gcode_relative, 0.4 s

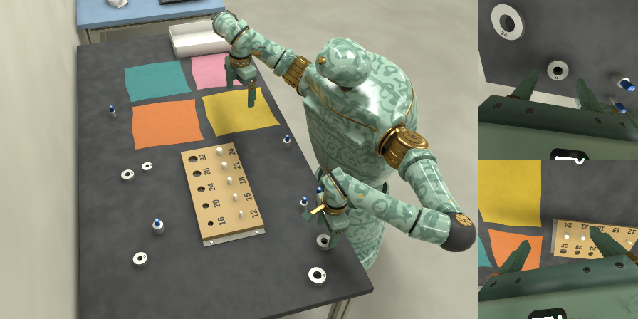R 421 -220 235, 0 0 -100, 0 100 0, 110. L 452 263 57, -1 0 -100, -33 -94 0, 70. Base. Camera 1055 689 1078, -40 -57 -72, -82 57 0

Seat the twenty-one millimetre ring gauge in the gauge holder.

T2 G91 G1 X0.2 Y0.6 Z-17.1
